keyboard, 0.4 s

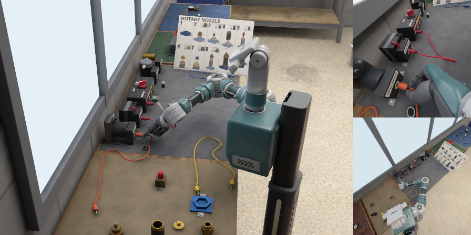R -137 1090 1653, -71 70 -13, 13 31 94, 3, tips 14 32 125, 16 55 126, 6 44 74, -10 40 66, -21 39 60. Base. Camera 1128, 0 52 86, 100 0 0

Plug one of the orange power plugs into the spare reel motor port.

> a3 r2 x2 thumb 3 24 -9 index 3 -19 -11 middle 1 0 -3 ring 0 0 -2 little 0 0 -3
